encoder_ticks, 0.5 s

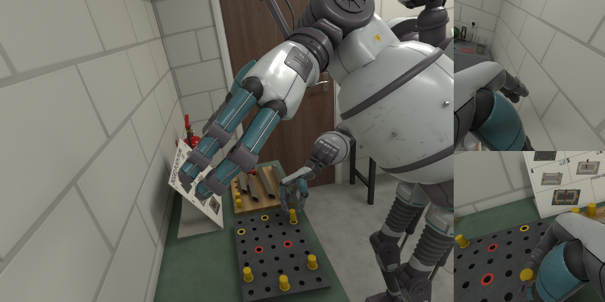R joints 18 29 -45 130 -4 -67 97, 508 39 933, 25 66 -71, 92 -39 -3, 7, tips 21 39 153, 24 77 155, 9 56 78. L joints 66 51 -14 114 16 -108 104, 708 501 1462, 81 -5 -59, -9 -99 -5, 119, tips 21 14 152, 30 -130 154, 6 -130 154. Torso joints 555. Base. Camera 676 799 1596, 3 -90 -44, -98 7 -19
2249,2378,1539,3528,2007,1282,3150,7,21,39,153,24,77,155,9,56,78,2799,2624,1890,3347,2232,825,3236,119,21,14,152,30,-130,154,6,-130,154,555,0,0,2048

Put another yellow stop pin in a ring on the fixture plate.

2239,2377,1538,3516,1999,1300,3152,0,25,62,145,27,53,146,9,56,79,2798,2624,1890,3347,2233,825,3236,119,21,13,152,30,-130,154,6,-130,154,555,0,0,2048
